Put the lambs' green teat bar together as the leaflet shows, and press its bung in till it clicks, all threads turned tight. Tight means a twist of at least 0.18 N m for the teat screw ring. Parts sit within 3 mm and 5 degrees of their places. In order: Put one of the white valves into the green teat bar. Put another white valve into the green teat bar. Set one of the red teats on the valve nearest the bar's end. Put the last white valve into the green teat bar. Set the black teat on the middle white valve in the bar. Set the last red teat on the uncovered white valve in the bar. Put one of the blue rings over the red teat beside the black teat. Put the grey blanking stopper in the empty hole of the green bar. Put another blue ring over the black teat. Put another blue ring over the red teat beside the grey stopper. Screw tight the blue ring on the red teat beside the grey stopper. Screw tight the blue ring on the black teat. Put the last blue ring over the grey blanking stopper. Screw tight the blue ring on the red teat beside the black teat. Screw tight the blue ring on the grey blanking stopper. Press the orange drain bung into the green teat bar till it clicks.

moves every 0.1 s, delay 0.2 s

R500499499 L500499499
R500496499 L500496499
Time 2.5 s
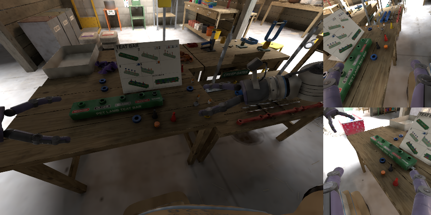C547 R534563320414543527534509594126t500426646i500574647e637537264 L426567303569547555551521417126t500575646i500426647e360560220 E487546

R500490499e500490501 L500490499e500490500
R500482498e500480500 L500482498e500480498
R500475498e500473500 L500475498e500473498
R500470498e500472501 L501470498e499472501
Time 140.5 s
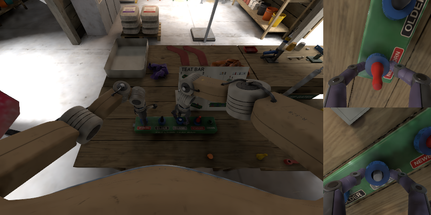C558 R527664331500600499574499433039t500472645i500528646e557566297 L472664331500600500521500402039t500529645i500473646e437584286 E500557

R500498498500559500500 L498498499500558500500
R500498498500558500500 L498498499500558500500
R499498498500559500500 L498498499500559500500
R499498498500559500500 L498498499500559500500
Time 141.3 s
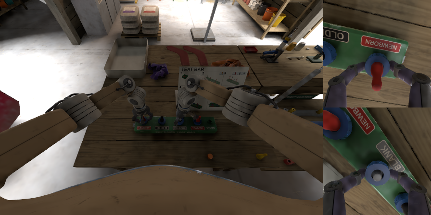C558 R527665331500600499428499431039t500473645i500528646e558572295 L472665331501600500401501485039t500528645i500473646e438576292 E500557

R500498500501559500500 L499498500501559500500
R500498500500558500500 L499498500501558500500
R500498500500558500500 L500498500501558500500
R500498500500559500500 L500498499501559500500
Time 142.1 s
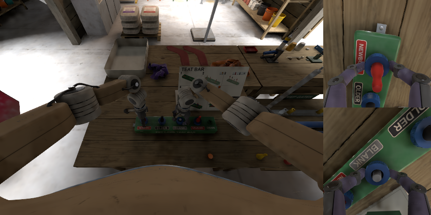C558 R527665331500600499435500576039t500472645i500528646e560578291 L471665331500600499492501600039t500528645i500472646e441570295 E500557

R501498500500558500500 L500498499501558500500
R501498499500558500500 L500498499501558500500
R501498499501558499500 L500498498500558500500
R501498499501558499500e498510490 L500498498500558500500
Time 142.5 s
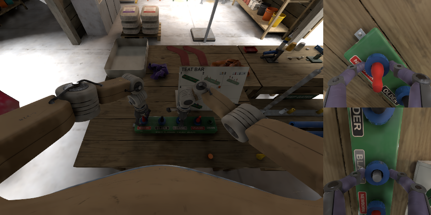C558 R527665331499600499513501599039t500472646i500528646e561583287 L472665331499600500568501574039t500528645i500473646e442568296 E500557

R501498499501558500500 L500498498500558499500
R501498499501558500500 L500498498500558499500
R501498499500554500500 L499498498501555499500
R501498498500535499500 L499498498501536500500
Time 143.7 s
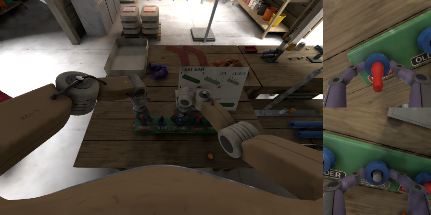C558 R527665331500600500598500520039t500472646i500527646e559592277 L472665331500600500591500460039t500529645i500473646e443562298 E500557

R500498498500496500500t500497500i500503500 L500498498501497500500t500503500i500497500
R500498498500487500500t500496500i500505500 L500498497501488500500t500504500i500495500
R500498499501476500500t500492500i500510500 L500498497500476499500t500508500i500489500
R500498500501461500500t500494500i500508500e504486516 L500499498500462499500i500491500
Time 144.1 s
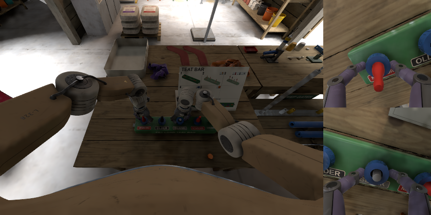C558 R527665331500600500597500524045t500468646i500530646e559592278 L471665332499600500593501464045t500532646i500471646e443562299 E500557

R499498499500450500500 L501499499500451500500t500503500i500494500
R500498499500444500500 L500498498500444500500i500498500
R500498498500445500500 L500498497500444500500
R500498498500444500500 L499498497500444500500
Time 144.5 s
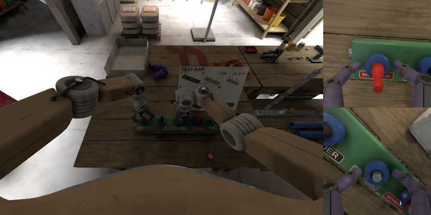C558 R527665331500600500568500573059t500462646i500538646e560588282 L472665332500600500598500520060t500539646i500462646e442565298 E500557

R500497499499443500500 L499498497500443500500
R501498499499444500500 L499498498500444500500
R500498498500445500500 L499498498500445500500
R500498498500445500500 L500499497500445501500
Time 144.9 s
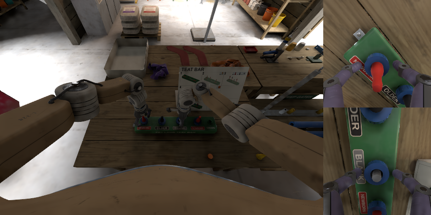C558 R527665331500600500495500600060t500462646i500538646e561583287 L472665331500600500554500584060t500538646i500462646e441568296 E500557

R500497498500443500500 L499498497500443501500
R500497498500444500500 L500498497500444500500
R500498498500444500500 L499498498500444500500
R500498498499445500500 L499498498500444500500
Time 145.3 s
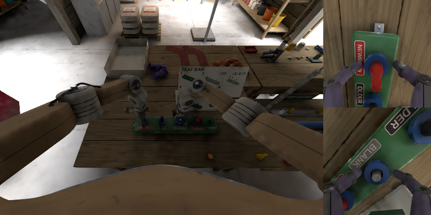C558 R527665331500600500425500566060t500462646i500538646e560579290 L472665331500600499477500597060t500538646i500462646e442570295 E500557

R500497498499444500500 L499498497500444500500
R501498498500443500500 L499498498501444500500
R501498498500444500500 L499498498501444500500
R501498498500443500500 L500498498500443500500
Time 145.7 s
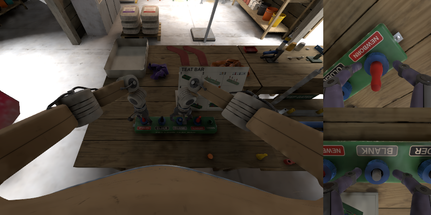C558 R527665331500600499400500494060t500462646i500538646e559575292 L472665331500600499415501553060t500538646i500462646e441572294 E500557

R500498498500443500500 L500498497500443500500
R500498498500443500500 L500498497500443500500
R500497497500444500500 L500498498500444500500
R500497497500443500500 L500498498500443500500
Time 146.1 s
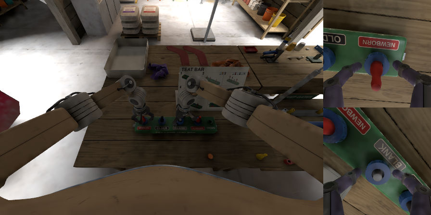C558 R527665332500600500434500425060t500462646i500538646e558572294 L472665331500600500403500477060t500538646i500462646e439575292 E500557

R500498497500443500500 L500498498500443500500
R500498498500443500500 L500498498501443500500
R500498498500443500500 L500498498501444500500
R501498498500444500500 L499499498500444500500
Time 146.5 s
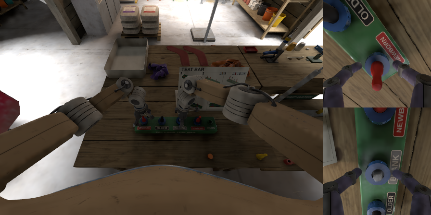C558 R527665331500600500509500400060t500462646i500538646e557570295 L472665331500600499449500414060t500538646i500462646e438579290 E500557

R501498497500444500500 L500499498500444500500
R501498498500444500500 L500498498500444500500
R501498498500443500500 L500498498501443500500
R501498498500444501500 L500498498501444501500
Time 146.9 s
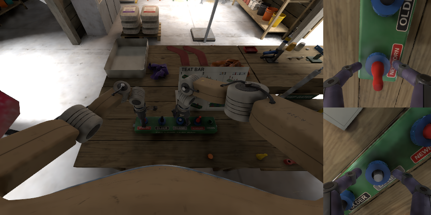C558 R527665331501600500577499437060t500462646i500538646e556567296 L472665331500600500526500403060t500538646i500462646e438583286 E500557

R501498497500445500500 L500498498500445501500e504510490
R501498498500444500500 L500498498500444500500
R500498498500448500500 L500498499501448500500
R500497498500465500500 L500498498501465500500
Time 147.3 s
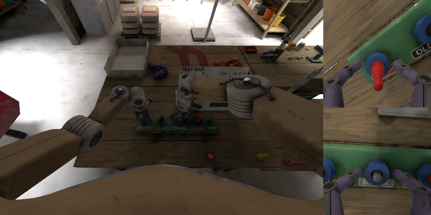C558 R527665331501600500600499510060t500462646i500538646e556564298 L472665331500600499587500450060t500538646i500462646e439589281 E500557

R500498497500486500500
L500499499500498500500
L500499499
hold
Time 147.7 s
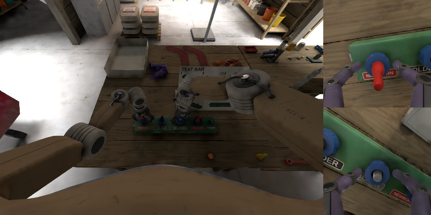C558 R527665331501600500587499549060t500462646i500538646e556561299 L472665331500600500599500489060t500538646i500462646e440592277 E500557

Rt500505500i500495500 Lt500495500i500505500
R501498498500502500500 L500498498501501500500
Rt500505500i500495500 L500498498501502500500t500495500i500505500
R501498498500502500500t500505500i500495500 L500498498500502500500t500495500i500505500
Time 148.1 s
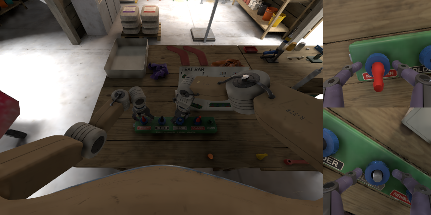C558 R527665331501600500587499549055t500464646i500536646e556561299 L472665331500600500599500489055t500536646i500464646e440592277 E500557

Rt500505500i500495500 Lt500495500i500505500
Rt500505500i500495500 Lt500498500i500505500
Rt500499500i500495500 Lt500501500i500505500
Rt500504499i500495499 Lt500495499i500506499
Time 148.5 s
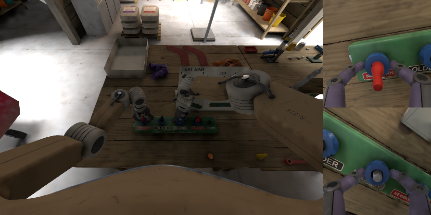C558 R527665331500600500588500547044t500469646i500530646e556561299 L472665331500600500599500487045t500531646i500470646e440592277 E500557

Rt500514496i500482495 Lt500484496i500518495
Rt500523493i500470489 Lt500476492i500530489
R500498499500504500500t500525491i500466486 L500498499500504500500t500474491i500534486
R500498499500523500500t500525491i500465486 L499498499500523500500t500474491i500535486
R500498499501543500500 L499498499500544500500e496486517
R501498499501556500500 L499498499500556500500
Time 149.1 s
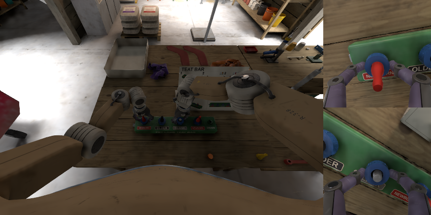C558 R527665331501600500589500545039t500471646i500528646e556562299 L472665331500600500599500486041t500529646i500472646e440592277 E500557

R501498499500559500500 L499498499500559500500
R500498499500558500500 L499498499500558500500
R500498499500559500500 L499498499500559500500
R500498498501558500500 L499498499500559500500
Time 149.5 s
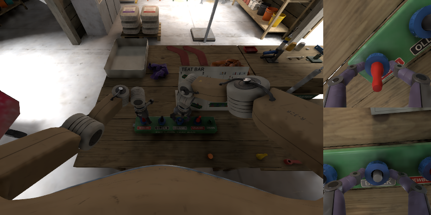C558 R527665331500600500598500479039t500472645i500528646e556565298 L472665331500600500567500426040t500529646i500472646e438587283 E500557

R501498498501559500500 L499498499500559500500
R501498499500558500500 L499498499499558500500
R500498499500559500500 L499498499499559500500
R500498498500558500500 L499498499500558500500
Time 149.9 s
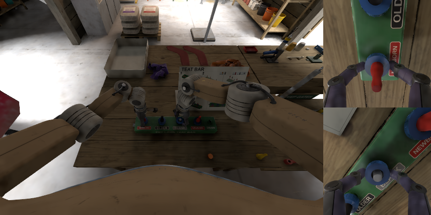C558 R527665331500600500551500414039t500472645i500528646e557568296 L472665331500600500492500400040t500529646i500472646e437582287 E500557

R500498498500558500500 L499498499500558500500
R500498499500558500500 L499498499500559500500
R500498499501558500500 L499498499500559500500
R500498499501558500500 L499498499500559500500
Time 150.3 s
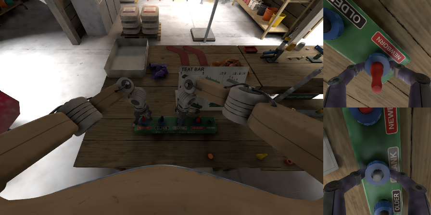C558 R527665331500600499471499404039t500472645i500528646e557571295 L472665331500600500422500438040t500529646i500472646e438578291 E500557

R500498499500559500500 L499498499500559500500
R500498499500558500500 L499498499500558500500
R500498499500557499500 L499498499500558500500
R500498499501559500500 L499498499500560500500
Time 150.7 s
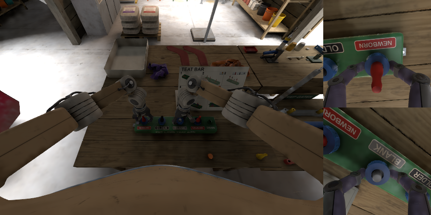C558 R527665331500600499410499456039t500473645i500528646e558573294 L472665331500600500401500516040t500529646i500472646e439575293 E500557

R500498499501558500500 L499498499500559500500
R500498499501559500500 L500498499500559500500
R500498499500559500500 L500498499500559500500
R500498500500558500500 L499498499501558500500
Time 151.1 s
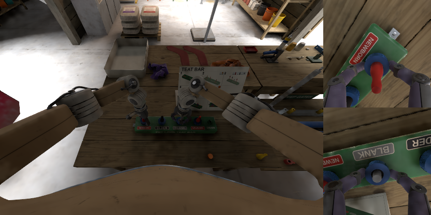C558 R527665331500600500406500535039t500472645i500528646e560577292 L472665331500600499444501583040t500528646i500472646e441572294 E500557

R500498500500559500500 L499498498501558500500
R500498500500559499500 L499498498500559500500
R501498499501559499500 L500499498500559500500
R501498499501558499500 L499498498500558500500
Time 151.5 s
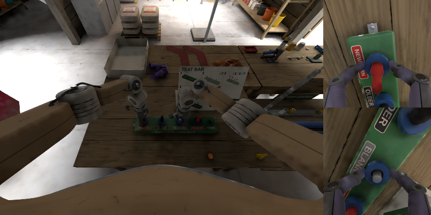C558 R527666331499600499461500592039t500472645i500528646e560580289 L472665332500600500522500598040t500528646i500472646e442570296 E500557

R501498499501558500500e499509491 L499498498500558500500
R501498499500558500500 L499498498500558500500
R501498499500558500500 L499498498500558500500
R501498499501559500500 L499498498500559500500
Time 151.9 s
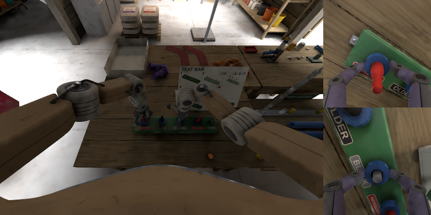C558 R527666331500600500542500591039t500472646i500528646e561585285 L472666331500600500587501549040t500528646i500472646e443567296 E500557

R501498499501555499500 L499499499500555500500
R501498499500535499500 L499498499500535499500
R501498499500515500500
L498498498500503500500
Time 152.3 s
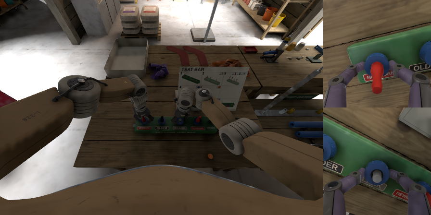C558 R527666331500600500594500533039t500472646i500527646e559591279 L472666331499600500596500472040t500528646i500472646e444564298 E500557

hold
Rt500519494i500474490 Lt500481494i500527490
R500498499501499500500t500507499i500491498 L499498498501499500500t500494499i500510498
Rt500499500i500501500 L499498499501498500500t500501500i500499500
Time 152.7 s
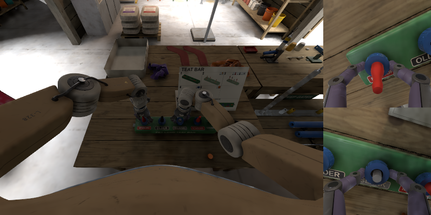C558 R527666331500600499598500521039t500472646i500527646e559592278 L472666331500600499592500460039t500528646i500473646e443563298 E500557

Rt500497500i500503500 Lt500503500i500497500
R500498500501500501500t500496500i500505500 L499498498500498500500t500504500i500495500
R500496499506498505500t500492500i500509500 L499494497501491499500t500509500i500489500
R501492497513496510500i500507500 L499488496503481497500i500491500
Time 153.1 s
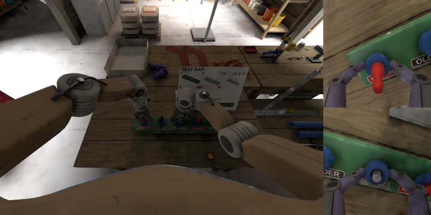C558 R527666331500600500597500522043t500469646i500529646e559592278 L472666332500600500592500462044t500532646i500471647e443563298 E500557

R503485495519492513500t500497500e531525467 L499480496507467492500t500504500e454492508
R503478494523487515500 L498472495511455486500i500498500
R505471492524485514500 L496466492513448479500
R507467489525485513500 L493463489514447473500
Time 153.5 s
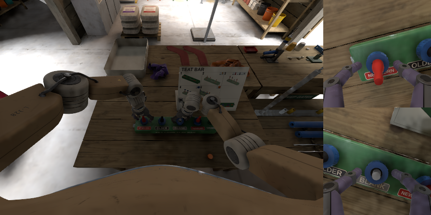C558 R527663331488598515596507528058t500462646i500536646e566599268 L471662331504600505599497487061t500540646i500462647e433561300 E500557

R509466486523485510500 L491467485512448468500
R510468484520485506500 L489472483508451465500
R512473484516486502500 L488481481503453464500
R514479482512488499500 L486487481498454464500
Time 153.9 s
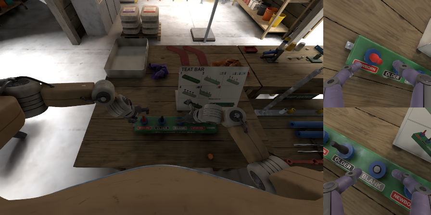C558 R530651328467585542586510550058t500462646i500537646e584604252 L470648328524591534577461551062t500539646i500461647e402564294 E500557

R515488481507492498500e525494483 L486493489491456467500
R516497480 L487495499486459471500
R518504477 L492497505484460473500
R521507475 L495499506483461474500
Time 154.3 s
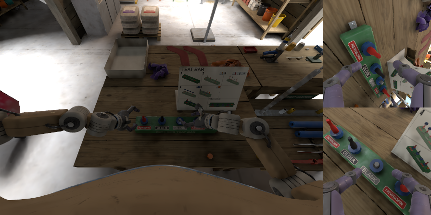C558 R535642322460577550577500563058t500462646i500537646e596603243 L465642323536578552507442581062t500539646i500461647e383572277 E500557

R522509473500501500500 L496499507483460474500
R521510472 L495498508483460474500
R521510473 L495499509484461474500e502506497
R521510474 L495499511484461474500
